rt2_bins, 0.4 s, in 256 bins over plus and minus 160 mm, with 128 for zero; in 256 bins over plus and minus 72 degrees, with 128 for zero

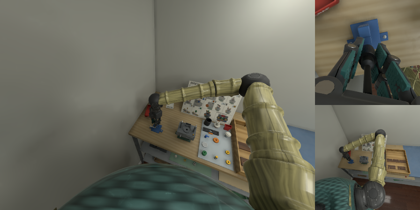R 600 39 986, 0 0 -100, -74 -67 0, 25. Base. Head 3 46. Camera 131 4 1661, 69 3 -72, 5 -100 0

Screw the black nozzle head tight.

0 128 128 128 128 128 128 155 128 128 128 128 128
